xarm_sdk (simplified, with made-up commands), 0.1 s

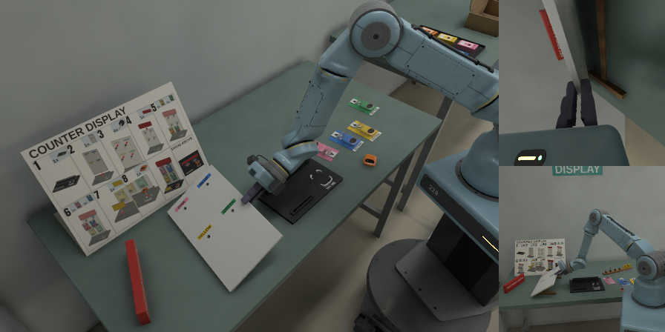R 637 -219 99, 84 19 -51, -50 -12 -86, 7. Base. Camera 897 359 850, -29 -65 -70, -91 41 0
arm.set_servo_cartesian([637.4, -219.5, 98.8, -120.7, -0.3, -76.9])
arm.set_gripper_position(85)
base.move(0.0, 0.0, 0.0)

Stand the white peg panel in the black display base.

arm.set_servo_cartesian([637.3, -219.5, 111.6, -119.6, -0.5, -76.9])
arm.set_gripper_position(2)
base.move(-0.2, -0.1, 0.0)
